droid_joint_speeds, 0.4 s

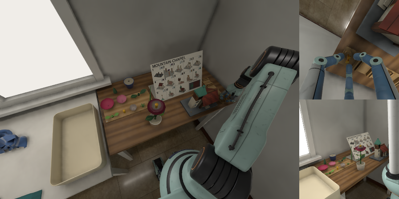R joints 56 56 76 9 44 -67, 311 -508 47, 0 1 -100, 100 8 0, 28, tips 0 -22 147, 19 11 146, -19 11 147. Torso joints 286. Base. Camera 38 188 763, 52 -17 -84, -31 -95 0

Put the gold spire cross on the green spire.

[0.00, 0.01, -0.01, 0.00, 0.00, 0.00, 0.87, 0.000, 0.014, 0.000, -0.011, -0.006, 0.000, 0.013, -0.008, 0.000, 0.000, 0.000, 0.000, 0.000]
